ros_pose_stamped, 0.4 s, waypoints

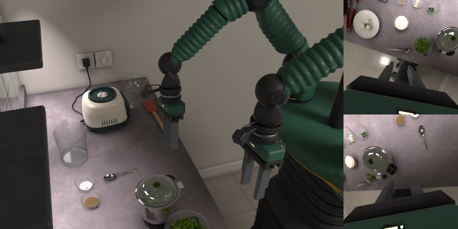R 510 -167 1102, 5 24 -97, 10 -97 -23, 48. L 393 172 1204, 7 7 -100, 13 -99 -6, 46. Camera 746 717 1846, -21 -79 -57, -97 26 0
right_pose: {position: {x: 0.5100, y: -0.1666, z: 1.1022}, orientation: {x: -0.991, y: -0.048, z: -0.033, w: 0.120}}
right_gripper: {position: 0.0483}
left_pose: {position: {x: 0.3925, y: 0.1723, z: 1.2042}, orientation: {x: -0.997, y: -0.065, z: -0.036, w: 0.034}}
left_gripper: {position: 0.0458}

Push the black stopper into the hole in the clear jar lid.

right_pose: {position: {x: 0.5072, y: -0.1769, z: 1.1106}, orientation: {x: -0.945, y: -0.086, z: -0.088, w: 0.305}}
left_pose: {position: {x: 0.4068, y: 0.0550, z: 1.1101}, orientation: {x: -0.962, y: -0.215, z: -0.151, w: 0.074}}
left_gripper: {position: 0.0454}
